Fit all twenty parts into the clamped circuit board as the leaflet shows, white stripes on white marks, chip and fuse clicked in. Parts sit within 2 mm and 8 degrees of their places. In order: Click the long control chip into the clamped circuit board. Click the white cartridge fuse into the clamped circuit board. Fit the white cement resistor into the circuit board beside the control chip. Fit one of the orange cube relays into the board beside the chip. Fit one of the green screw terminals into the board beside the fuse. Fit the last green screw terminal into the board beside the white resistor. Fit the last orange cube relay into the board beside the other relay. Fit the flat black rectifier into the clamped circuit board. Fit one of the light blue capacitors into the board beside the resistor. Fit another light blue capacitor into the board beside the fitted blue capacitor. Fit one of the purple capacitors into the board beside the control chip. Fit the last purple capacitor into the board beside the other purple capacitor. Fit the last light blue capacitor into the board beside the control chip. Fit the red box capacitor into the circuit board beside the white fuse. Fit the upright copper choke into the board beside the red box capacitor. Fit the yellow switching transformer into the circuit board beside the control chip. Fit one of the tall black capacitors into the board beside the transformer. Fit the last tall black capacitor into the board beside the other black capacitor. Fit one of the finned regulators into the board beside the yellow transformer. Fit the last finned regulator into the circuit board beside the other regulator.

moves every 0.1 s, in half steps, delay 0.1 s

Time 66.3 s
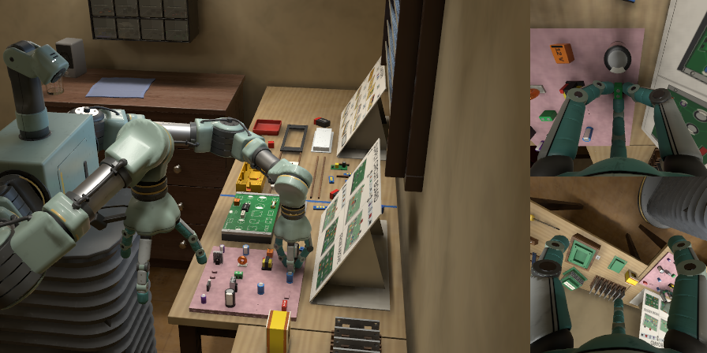C527 R451667489500600500514500599142t500418647i571541647m429541647e404637445 L517742599500600500593500537014t500514648i513492647m487492647e473677654

Lt500495497i494504496m506503497
Lt500496497
hold
Lm505503497
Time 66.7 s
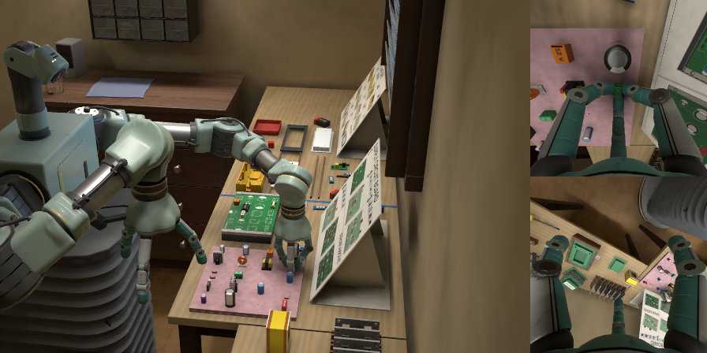C527 R451667489500600500514500599142t500418647i571541647m429541647e404637445 L517743599500600500593500536012t500513647i513493646m487492646e473677654

hold
hold
L498488502
L498476504
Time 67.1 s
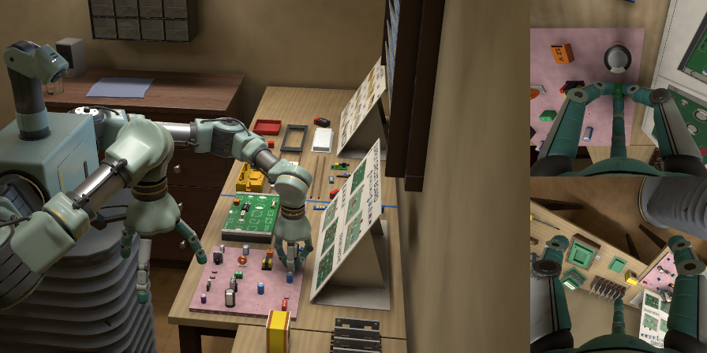C527 R451667489500600500514500599142t500418647i571541647m429541647e404637445 L516742599500600500593500537012t500513647i513493646m488493646e473677654

L497448510500506500500
L495426520500518500500
L492422544500544500500
L490434569500570500500
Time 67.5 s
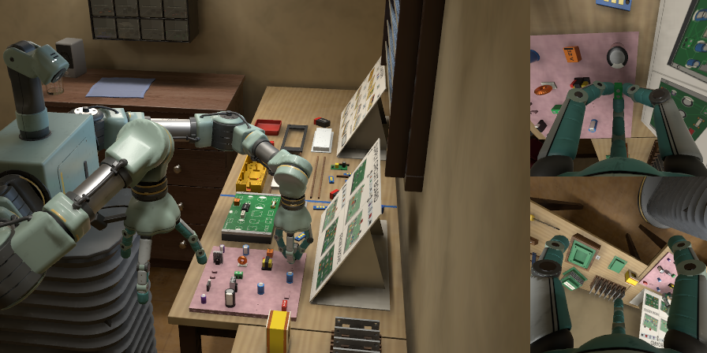C527 R451667489500600500514500599142t500418647i571541647m429541647e404637445 L516735600501600500595499532012t500513647i513493646m488493646e473673656

L487458591502594500500
L486478605502608500500
L484492611502616500500
L484496615502618500500
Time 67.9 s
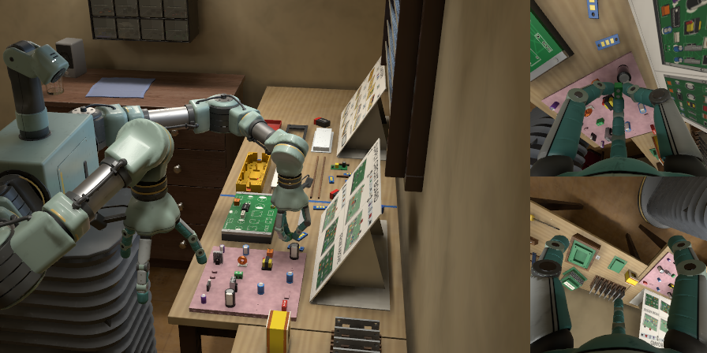C527 R451667489500600500514500599142t500418647i571541647m429541647e404637445 L515728614501600501598499481012t500513647i513493646m488493646e470665667

L484498615500620500500
L484498615500620500500
L484498613500620498500i495503498m504502499
L484498613500620498500
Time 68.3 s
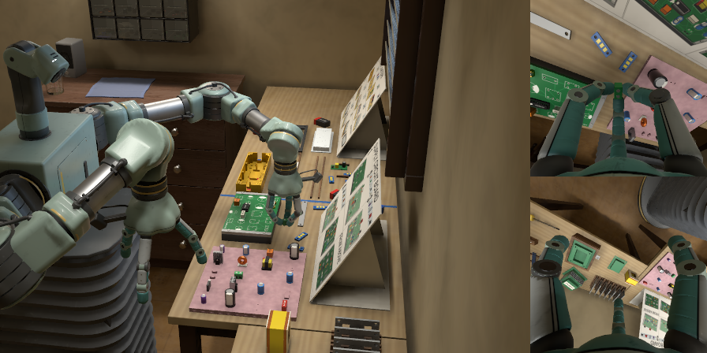C527 R451667489500600500514500599142t500418647i571541647m429541647e404637445 L513728635502600500559499419012t500513647i513493646m487493646e461660684

L484496613500620498500
L484498615500620498500
L484496613500620498500
L484498615500620500500
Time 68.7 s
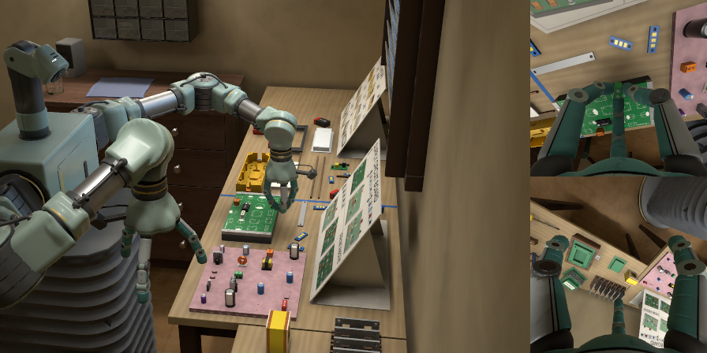C527 R451667489500600500514500599142t500418647i571541647m429541647e404637445 L510728654502600498496498400012t500513647i513493647m487492647e452658695

L486498613500620500500
L486498613500620500500
L486502611500618498500
L486510605500612498500
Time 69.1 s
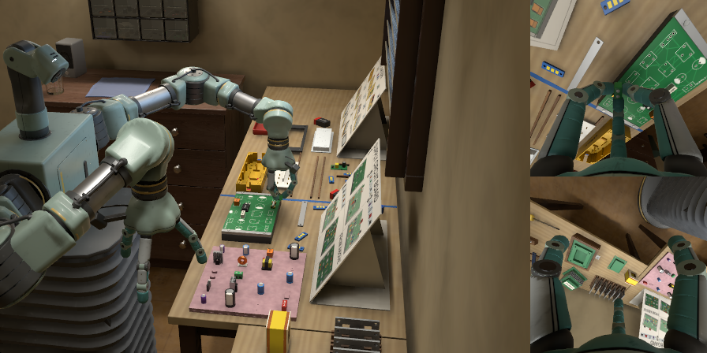C527 R451667489500600500514500599142t500418647i571541647m429541647e404637445 L509728670501600497442498419012t500513647i513493647m487492647e446657701

L487526589500594500500
L490536565500572500500
L492538538500544500500
L495528518m504503497
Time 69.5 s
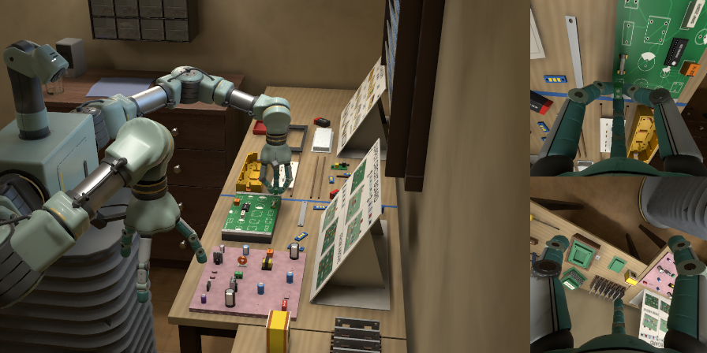C527 R451667489500600500514500599142t500418647i571541647m429541647e404637445 L507733683499600496410498457012t500513647i513493647m487492647e441658705

L498516506
L498504500
hold
hold
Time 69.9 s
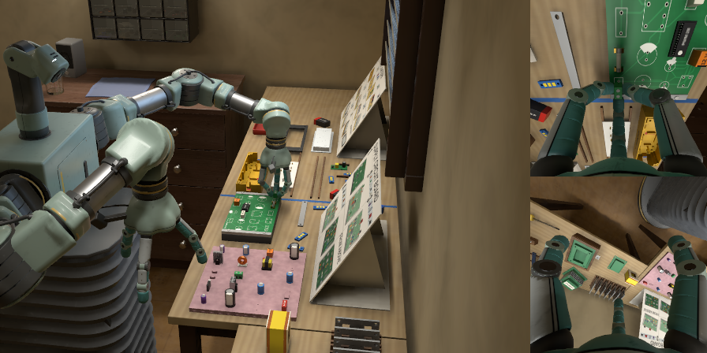C527 R451667489500600500514500599142t500418647i571541647m429541647e404637445 L507736685499600496407498463012t500513647i513493647m487493646e441659706

hold
hold
L498496498
L498496496
L498496496500502500500
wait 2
